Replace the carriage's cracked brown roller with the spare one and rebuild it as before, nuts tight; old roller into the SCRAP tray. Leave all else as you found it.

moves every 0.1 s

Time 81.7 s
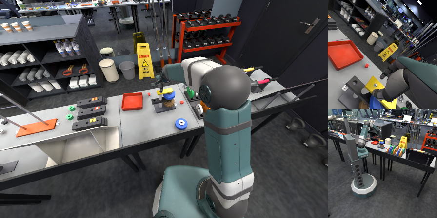C553 R494639397500600500467500594020t515523625i515571625m507544574e533545297 E511553

hold
hold
hold
hold
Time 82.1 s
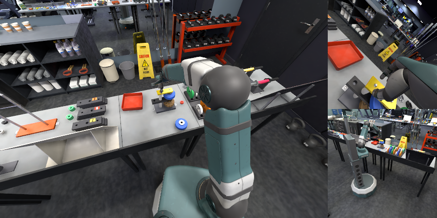C553 R494639397500600500467500594020t515523625i515571625m507544574e533545297 E511553

hold
hold
hold
hold
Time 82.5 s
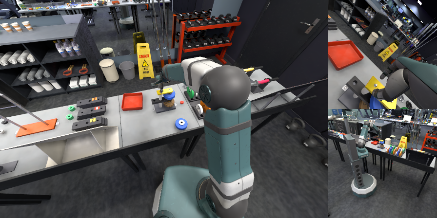C553 R494639397500600500467500594020t515523625i515571625m507544574e533545297 E511553

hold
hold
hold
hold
